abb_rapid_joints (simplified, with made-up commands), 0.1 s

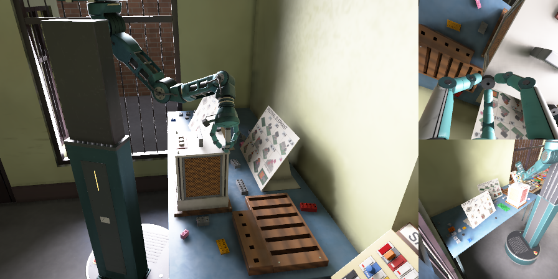R joints 99 40 71 -34 -90 -126, -64 -521 1058, 0 0 -100, 94 34 0, 29, tips 0 -23 151, 19 11 151, -20 11 152. Torso joints 828. Base. Camera -1011 -713 1565, 86 23 -44, 26 -97 -1
MoveAbsJ [99.0,40.4,71.2,-34.0,-89.7,-125.8], v10, fine, tool0;
g_MoveTo 28.6;
Set_thumb [0.0,-23.0,151.3];
Set_index [19.2,11.1,150.9];
Set_middle [-19.6,11.3,151.5];
Set_torso [828.0];
Set_base [0.0,0.0,0.0];

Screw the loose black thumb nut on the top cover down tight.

MoveAbsJ [101.4,35.9,79.6,-21.2,-81.1,-149.2], v600, fine, tool0;
g_MoveTo 31.5;
Set_thumb [0.0,-24.0,152.3];
Set_index [21.2,12.1,151.9];
Set_middle [-21.6,12.3,152.5];
